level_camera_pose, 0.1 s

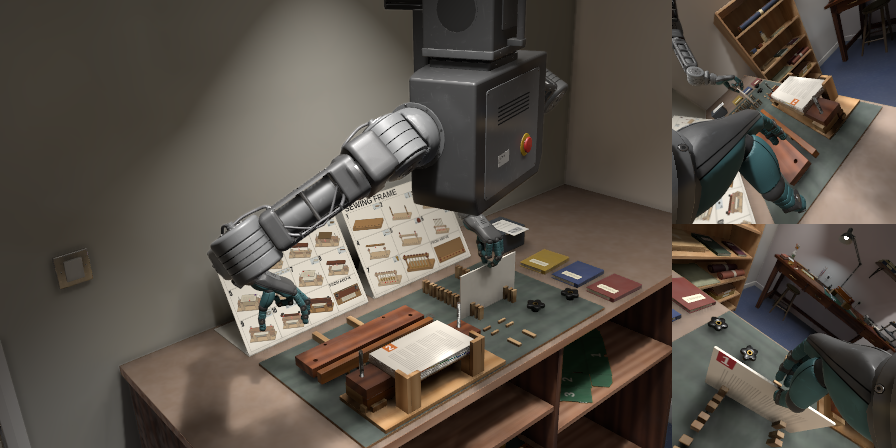R 373 905 1821, 0 100 0, 61 0 -79, 12, tips 15 34 124, 23 61 125, 6 60 125, -10 40 66. L -177 859 1469, 0 100 0, -95 0 -30, 86, tips 15 4 124, 24 -97 125, 6 -97 125, -10 -40 66. Base. Camera 1059, -2 39 92, 100 6 0
R593726705500600500561500421012t500500500i500500500m500500500r500500500 L456715617500600500405500470086t500500500i500500500m500500500r500500500 B500500500

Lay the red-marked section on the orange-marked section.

R593729705500600500561500421009t500502500i500499500r501500500 Lm499500500
